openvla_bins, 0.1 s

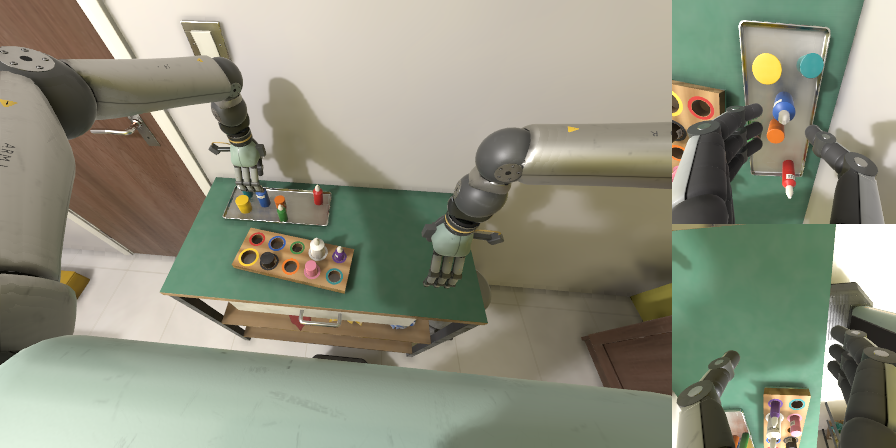R 236 83 607, 0 57 82, -9 82 -57, 105, tips 0 -62 145, 23 60 147, 0 60 147, -23 60 147. L -243 -137 775, 1 56 83, 10 -83 55, 49, tips 0 34 145, 23 -33 147, 0 -33 147, -23 -33 146. Base. Head 5 56. Camera 1492, 0 -56 -83

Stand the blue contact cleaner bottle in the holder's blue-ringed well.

128 128 128 128 128 128 213 128 128 128 128 128 128 128 128 128 128 128 128 127 131 133 128 128 128 99 128 128 128 128 128 128 128 128 128 128 128 128 128 128 128 128 128
